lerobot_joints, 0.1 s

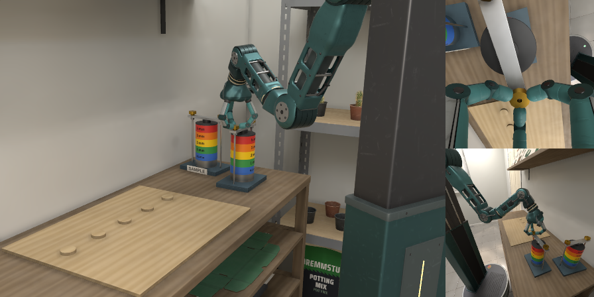R joints -2 21 104 -9 -87 -169, 538 -1 202, 0 0 -100, -98 21 0, 23, tips 0 -20 135, 17 10 135, -17 10 135. Torso joints 839. Base. Camera -692 769 509, 83 -49 -25, -50 -86 2
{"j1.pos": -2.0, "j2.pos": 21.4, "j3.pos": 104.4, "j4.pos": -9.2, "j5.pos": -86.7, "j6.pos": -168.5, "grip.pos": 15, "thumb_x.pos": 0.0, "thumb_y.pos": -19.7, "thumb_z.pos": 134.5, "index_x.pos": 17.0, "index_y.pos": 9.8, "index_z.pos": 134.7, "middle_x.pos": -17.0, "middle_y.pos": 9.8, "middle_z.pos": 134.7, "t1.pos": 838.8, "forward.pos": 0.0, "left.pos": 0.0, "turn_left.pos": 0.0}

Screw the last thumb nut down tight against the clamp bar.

{"j1.pos": -4.4, "j2.pos": 22.2, "j3.pos": 102.2, "j4.pos": -19.5, "j5.pos": -88.9, "j6.pos": -154.8, "grip.pos": 5, "thumb_x.pos": 0.0, "thumb_y.pos": -9.8, "thumb_z.pos": 128.6, "index_x.pos": 2.0, "index_y.pos": 0.8, "index_z.pos": 123.8, "middle_x.pos": -2.0, "middle_y.pos": 0.8, "middle_z.pos": 123.8, "t1.pos": 838.5, "forward.pos": 0.0, "left.pos": 0.0, "turn_left.pos": 0.0}
